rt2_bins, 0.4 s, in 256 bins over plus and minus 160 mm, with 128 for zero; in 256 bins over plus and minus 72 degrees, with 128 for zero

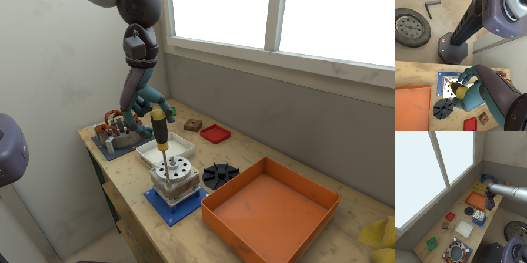R 415 -246 1120, 43 -20 -88, -73 49 -47, 44, tips 15 17 124, 24 76 125, 6 76 125, -10 40 66, -22 39 60. Base. Camera 221 -652 1360, 51 69 -51, 78 -62 -5

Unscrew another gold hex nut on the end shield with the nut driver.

0 128 128 128 128 128 128 175 128 130 128 128 123 128 128 124 128 128 128 128 128 128 128 128 128 128
